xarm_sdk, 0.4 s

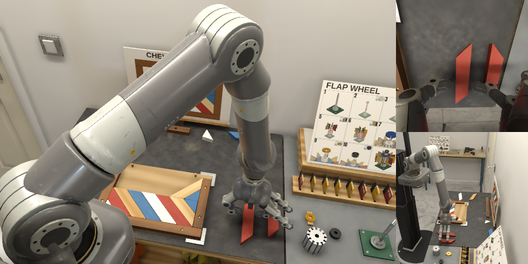R 485 -276 895, 0 -6 -100, 21 -98 6, 39, tips 0 -32 158, 30 125 157, 0 30 160, -30 124 157. Base. Camera -117 -325 1794, 68 26 -69, 38 -92 3
arm.set_servo_cartesian([485.1, -275.7, 895.1, 176.6, 0.5, 12.2])
arm.set_gripper_position(217)
arm.move_thumb(0.0, -32.1, 158.1)
arm.move_index(30.3, 124.6, 156.8)
arm.move_middle(0.0, 30.1, 160.0)
arm.move_ring(-30.3, 124.4, 157.1)
base.move(0.0, 0.0, 0.0)

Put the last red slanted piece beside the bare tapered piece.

arm.set_servo_cartesian([484.5, -279.8, 880.2, 176.5, 0.0, 12.3])
arm.move_thumb(0.0, -32.5, 158.2)
arm.move_index(30.3, 124.3, 157.2)
arm.move_middle(0.0, 30.2, 160.0)
arm.move_ring(-30.3, 123.9, 157.4)
base.move(0.2, 0.0, 0.0)
